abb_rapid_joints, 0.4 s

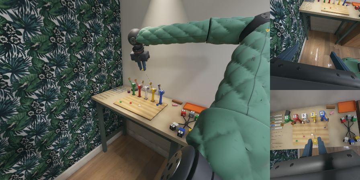R joints 23 126 -15 112 98 -91 -83, 495 -731 341, 2 -46 -89, -100 -6 0, 19. L joints 63 20 -36 94 88 -89 143, 830 -31 197, 1 -76 -65, -99 7 -11, 110. Torso joints 491. Camera 112 -81 477, 53 -77 -36, -82 -57 0
T_ROB_R: MoveAbsJ [22.7,126.2,-14.9,112.4,97.7,-90.7,-83.4], vmax, fine, tool0;
T_ROB_R: g_MoveTo 18.5;
T_ROB_L: MoveAbsJ [63.0,19.6,-35.6,93.9,87.8,-89.3,143.2], vmax, fine, tool0;
T_ROB_L: g_MoveTo 110.0;
Set_torso [491.1];

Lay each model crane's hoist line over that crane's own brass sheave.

T_ROB_R: MoveAbsJ [20.9,125.0,-15.9,118.5,95.8,-87.9,-76.2], vmax, fine, tool0;
T_ROB_R: g_MoveTo 0.0;
T_ROB_L: MoveAbsJ [63.1,19.6,-35.6,93.9,87.8,-89.4,143.3], vmax, fine, tool0;
